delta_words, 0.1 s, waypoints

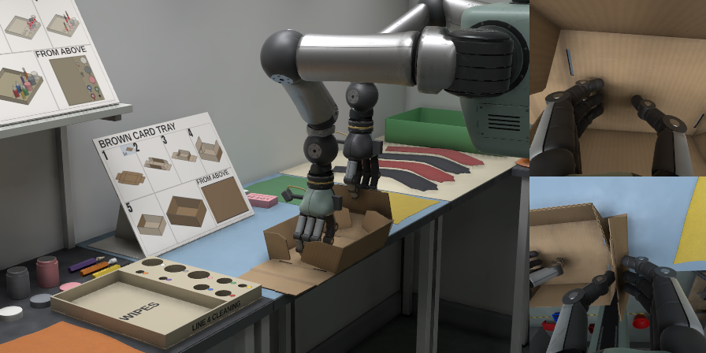R 218 534 1923, -3 100 -3, 58 4 81, 8, tips 0 -12 145, 23 15 147, 0 14 145, -23 15 146. L 116 625 1770, -1 100 -2, 59 2 81, 40, tips 0 29 145, 23 -28 147, 0 -28 146, -23 -28 147. Base. Camera 646, 0 25 97, 100 1 0

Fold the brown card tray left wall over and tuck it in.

R right 4 up 8 away 7 tipnear 5 tipleft 3 open 13t500493500i500503500m500506501r500504500 L down 7 near 1 tipnear 1 open 7t500507502i500499500m500499500r500499500 B500500500
